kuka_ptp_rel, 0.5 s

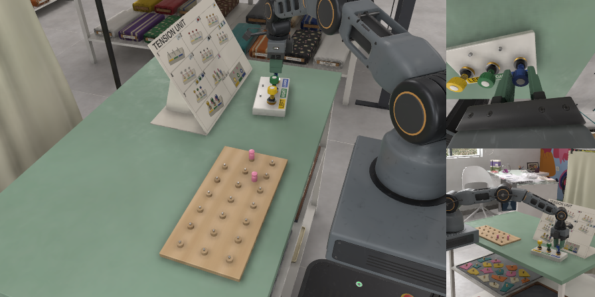R joints 48 71 43 0 66 -60, 484 -467 86, 0 0 -100, 21 -98 0, 27. Torso joints 496. Base. Camera 153 664 701, 33 -70 -63, -92 -40 -4

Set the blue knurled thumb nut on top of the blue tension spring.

PTP_REL {A1 0.00, A2 0.57, A3 -0.36, A4 0.01, A5 -0.12, A6 16.48}
GRIP(22.1)
